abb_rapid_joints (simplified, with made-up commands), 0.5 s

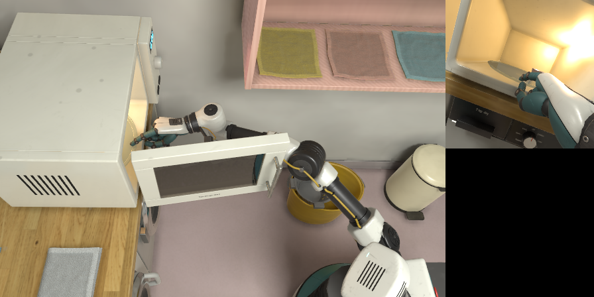R joints -23 142 47 66 39 99, 842 -457 923, 60 33 -73, 78 -4 62, 0, tips 33 78 94, 31 113 120, 6 40 64, -10 38 59, -22 37 55. Torso joints 14. Camera 666 146 1933, -4 -51 -86, -100 1 5
MoveAbsJ [-22.7,142.4,46.7,65.6,38.7,99.1], v10, fine, tool0;
g_MoveTo 0.0;
Set_thumb [32.6,77.9,94.4];
Set_index [30.5,112.9,120.0];
Set_middle [5.6,40.1,64.2];
Set_ring [-9.6,37.8,58.9];
Set_little [-22.2,37.3,54.8];
Set_torso [14.3];

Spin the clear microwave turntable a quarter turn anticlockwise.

MoveAbsJ [-25.4,142.0,40.4,59.4,29.6,110.5], v100, fine, tool0;
Set_thumb [32.6,77.8,94.3];
Set_index [26.1,104.3,123.4];
Set_middle [5.6,39.7,63.6];
Set_ring [-9.6,37.8,58.8];
Set_little [-21.9,37.7,55.4];
